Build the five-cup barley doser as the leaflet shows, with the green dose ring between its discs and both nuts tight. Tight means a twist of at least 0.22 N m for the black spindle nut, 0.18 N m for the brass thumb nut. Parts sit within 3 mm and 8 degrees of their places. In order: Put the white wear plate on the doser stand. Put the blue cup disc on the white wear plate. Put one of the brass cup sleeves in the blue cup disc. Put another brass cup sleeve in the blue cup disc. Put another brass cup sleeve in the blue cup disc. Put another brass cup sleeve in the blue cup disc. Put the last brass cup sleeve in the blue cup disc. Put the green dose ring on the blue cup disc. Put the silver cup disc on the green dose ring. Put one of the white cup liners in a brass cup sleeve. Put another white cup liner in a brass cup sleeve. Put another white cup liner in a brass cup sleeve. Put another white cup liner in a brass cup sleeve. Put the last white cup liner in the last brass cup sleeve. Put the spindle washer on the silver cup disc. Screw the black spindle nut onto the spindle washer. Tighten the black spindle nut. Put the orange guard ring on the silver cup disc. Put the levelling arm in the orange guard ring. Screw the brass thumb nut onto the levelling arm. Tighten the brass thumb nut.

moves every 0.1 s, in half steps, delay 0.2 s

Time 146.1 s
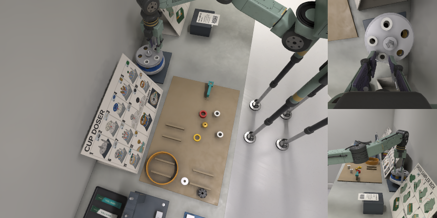C567 R479701415500600499409501542032e559661452

R583486445500502500504e530486535
R598498438e531488536
R601508436e528492531
R601516436499502497500
R601520436
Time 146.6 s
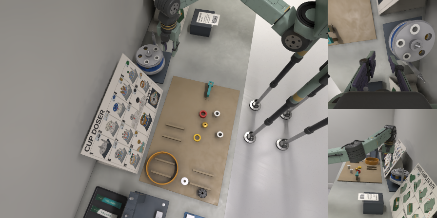C567 R501698401499600500410499543036e566658460

R599522436e511500512
R601526436499502497500e509496508
R598526438e502498501
R598530438498502499500e496500495
R599532436e492496490
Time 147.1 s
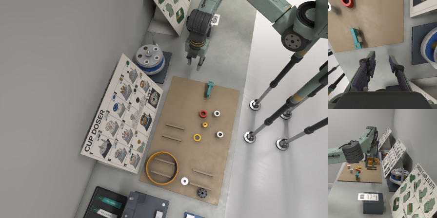C567 R528704384499600501411499545036e569657463

R598532438e486494481
R589532444499502497500e481496478
R576530452e479496474
R556526463e483498479
R535520478
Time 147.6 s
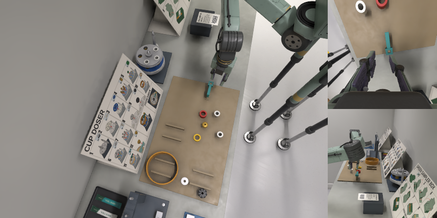C567 R550712370499600501411499546036e567656460

R515512488
hold
hold
hold
B500502500
B500508500
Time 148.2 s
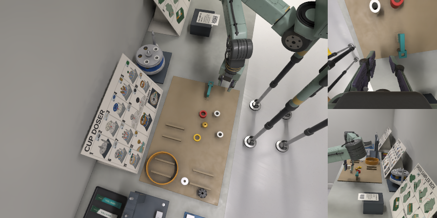C567 R557715366500600500411500546036e564655456

B500517500
B501525500
B501531500
B501536500
B500537500
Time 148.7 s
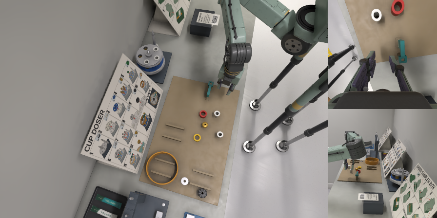C567 R554715359500600500411500546036e561655447

B500537500
B501534499
B501528499
B501520500
B500512500
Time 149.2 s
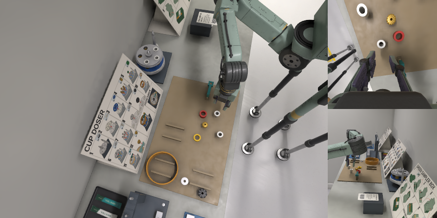C567 R548715340500600500411500546036e555655429

hold
hold
R502512501 B500500500
R500524500
R500530500
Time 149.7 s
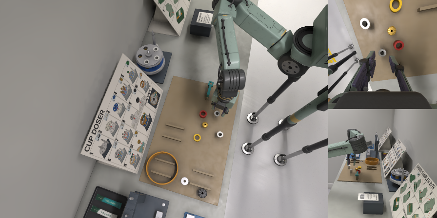C567 R546715337500600500411500546036e554656427

R500524500
R502514501
R500504500
hold
hold
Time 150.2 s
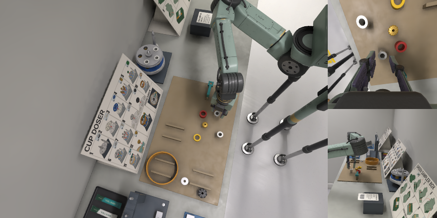C567 R547721336500600500411500546036e553658426

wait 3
R500510500
R498518499
R498522499
R500518500
R500510500
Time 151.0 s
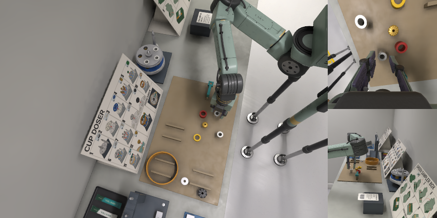C567 R546724336500600500411500546036e552660426

hold
hold
R502500501500500500480
hold
hold
hold
